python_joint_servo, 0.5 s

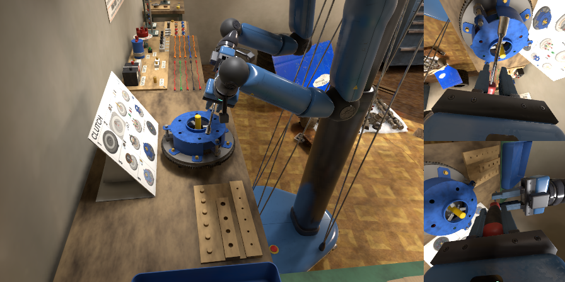R joints -16 -18 130 43 -77 20, 365 20 298, 27 77 -58, -13 63 77, 30. L joints 0 -11 126 37 -101 -91, 386 81 262, 15 -60 -79, 95 -14 28, 24. Torso joints 836. Base. Camera 476 855 742, -9 -78 -63, -99 10 1
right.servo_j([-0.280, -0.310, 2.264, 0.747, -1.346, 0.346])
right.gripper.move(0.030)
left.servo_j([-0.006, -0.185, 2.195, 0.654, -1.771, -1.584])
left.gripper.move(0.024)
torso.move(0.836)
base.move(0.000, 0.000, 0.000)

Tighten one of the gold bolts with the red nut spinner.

right.servo_j([-0.277, -0.310, 2.264, 0.750, -1.346, 0.344])
right.gripper.move(0.000)
left.servo_j([0.082, -0.164, 2.283, 0.698, -1.905, -1.576])
